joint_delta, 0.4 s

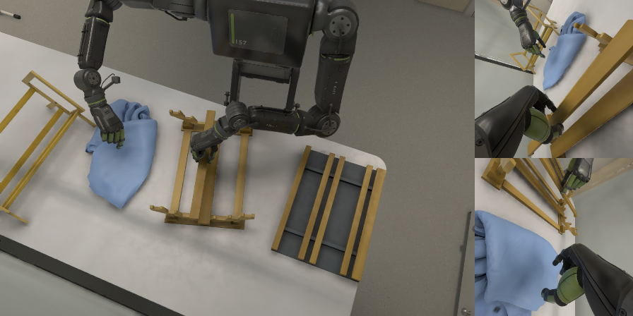R joints -47 68 25 104 103 -36 -90, 354 -453 851, 39 -19 -90, 44 90 0, 34, tips 15 13 125, 15 80 125, 6 43 75, -10 40 67, -21 39 60. L joints 26 7 -62 109 17 -69 -21, 367 -122 864, 42 2 -91, -11 99 -3, 14, tips 15 -27 124, 16 -66 125, 7 -45 63, -10 -43 56, -22 -42 51. Torso joints 470. Base. Camera 889 120 2009, -43 -10 -90, -21 98 -1

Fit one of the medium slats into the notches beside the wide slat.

R499501500502499501502499t500500500i500500500m500500500r500500499l500500499 L480445471409444557516486t501483495i501516495r500501500l500500500 B500500500
